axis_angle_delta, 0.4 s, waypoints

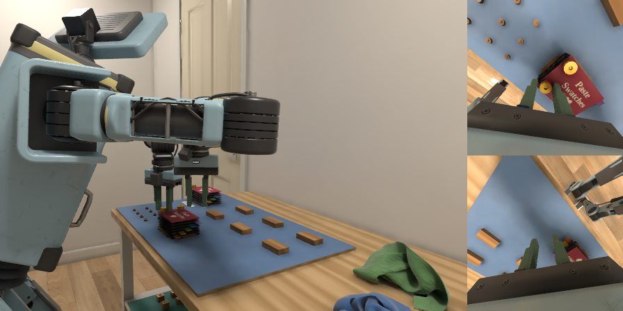R 340 -181 142, 0 0 -100, -86 51 0, 28. L 330 43 76, 0 0 -100, 55 -83 0, 30. Base. Camera -22 -947 358, 52 85 -11, 85 -53 1

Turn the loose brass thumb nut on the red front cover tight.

right position: 0.0 0.0 0.0
left rotation: 0.00 0.00 1.00 51.9
